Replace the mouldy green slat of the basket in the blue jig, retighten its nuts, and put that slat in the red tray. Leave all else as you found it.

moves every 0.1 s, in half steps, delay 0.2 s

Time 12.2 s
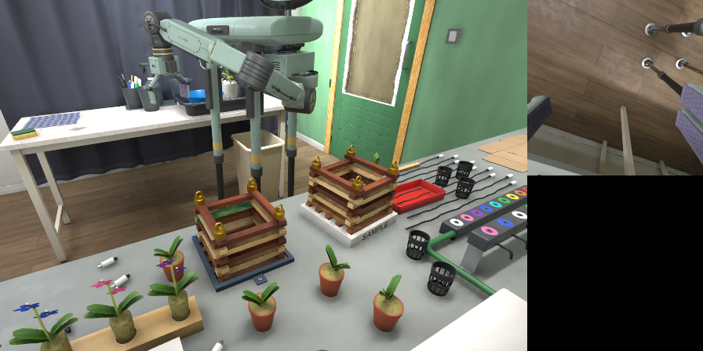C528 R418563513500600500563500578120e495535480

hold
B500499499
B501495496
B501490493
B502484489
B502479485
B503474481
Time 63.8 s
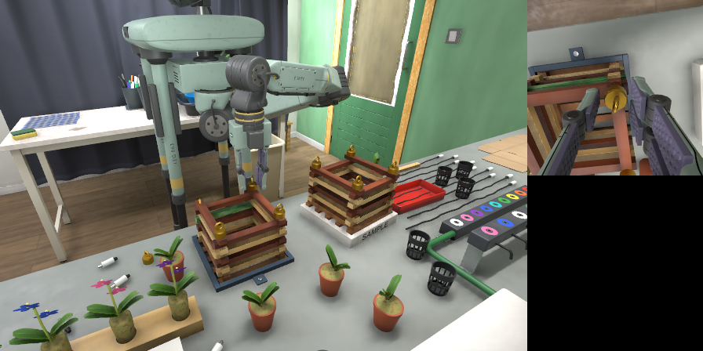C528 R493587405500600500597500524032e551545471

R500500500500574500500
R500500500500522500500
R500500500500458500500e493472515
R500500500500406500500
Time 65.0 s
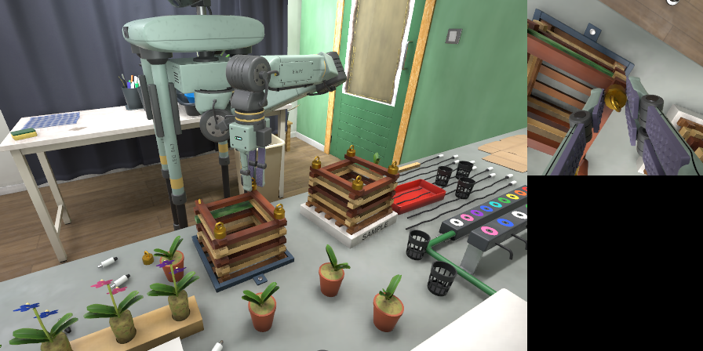C528 R494587404500600500555500583022e548536476

R500500500500374500500e498496500
R500500500500376500500e500502498
R500500500500376500500e498498500
R500500500500374500500e500500500
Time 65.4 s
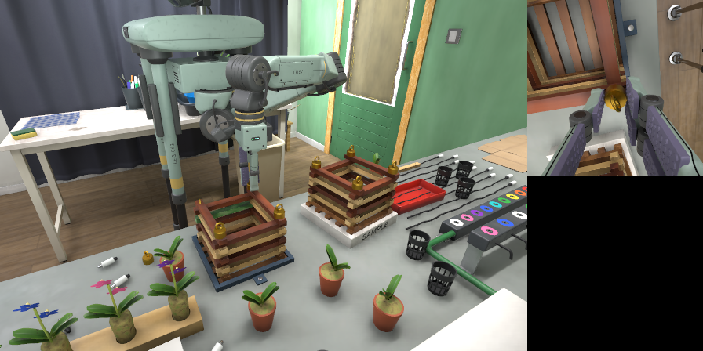C528 R494587405500600500460500592022e548537476

R500500500500374500500e498496502
R500500500500376500500e500502500
R500500500500374500500e502506498
R500500500500376500500e500500500
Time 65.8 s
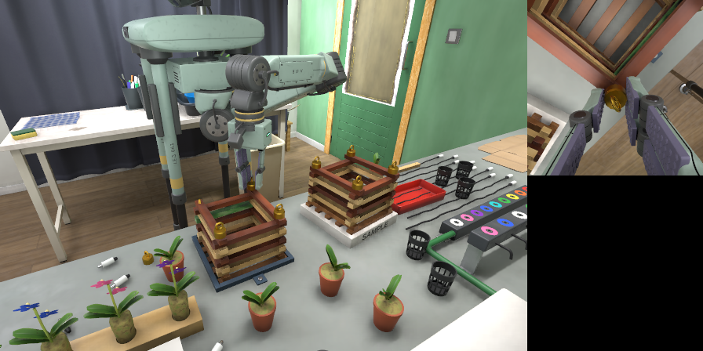C528 R494587405500600500404500527022e548536476

R500500500500372500500e498494502
R500500500500376500500e498496502
R500500500500376500500e502506498
R500500500500374500500e500500500
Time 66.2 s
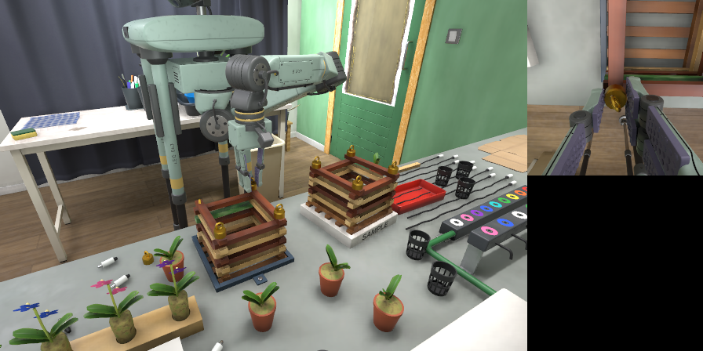C528 R493587405500600500418500443022e548536476

R500500500500374500500e500500500
R500500500500372500500e500500500
R500500500500374500500e489478509
R500500500500384500510
